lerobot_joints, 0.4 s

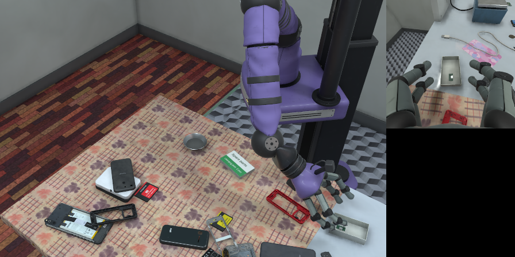R joints -55 47 20 101 64 43 -42, 65 583 67, -68 43 -60, 54 84 0, 71, tips 18 -43 147, 18 43 146, -18 44 147, -18 -44 147. Torso joints 439. Camera 504 1180 926, -10 -74 -67, -99 13 0
{"j1.pos": -55.2, "j2.pos": 47.4, "j3.pos": 20.1, "j4.pos": 100.8, "j5.pos": 64.5, "j6.pos": 42.6, "j7.pos": -42.5, "grip.pos": 56, "thumb_x.pos": 18.4, "thumb_y.pos": -43.5, "thumb_z.pos": 146.8, "index_x.pos": 18.4, "index_y.pos": 43.3, "index_z.pos": 146.3, "middle_x.pos": -18.4, "middle_y.pos": 43.9, "middle_z.pos": 147.0, "ring_x.pos": -18.4, "ring_y.pos": -43.5, "ring_z.pos": 146.7, "t1.pos": 438.9}

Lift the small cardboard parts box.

{"j1.pos": -56.4, "j2.pos": 48.4, "j3.pos": 19.2, "j4.pos": 100.6, "j5.pos": 66.4, "j6.pos": 42.3, "j7.pos": -44.2, "grip.pos": 52, "thumb_x.pos": 18.4, "thumb_y.pos": -38.5, "thumb_z.pos": 146.8, "index_x.pos": 18.4, "index_y.pos": 39.3, "index_z.pos": 147.3, "middle_x.pos": -18.4, "middle_y.pos": 39.9, "middle_z.pos": 147.0, "ring_x.pos": -18.4, "ring_y.pos": -38.5, "ring_z.pos": 146.7, "t1.pos": 439.1}
